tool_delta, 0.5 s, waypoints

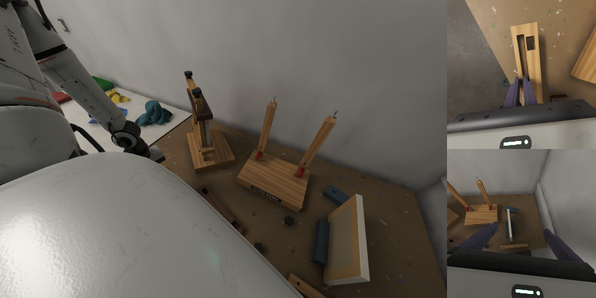R 300 108 -35, 45 77 46, 71 0 -71, 128. L -268 523 321, 0 100 0, 73 0 68, 10. Base. Head 45 45. Camera 1349, 0 71 71, 100 0 0

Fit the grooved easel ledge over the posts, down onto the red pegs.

R500500500 L369593433513482489490
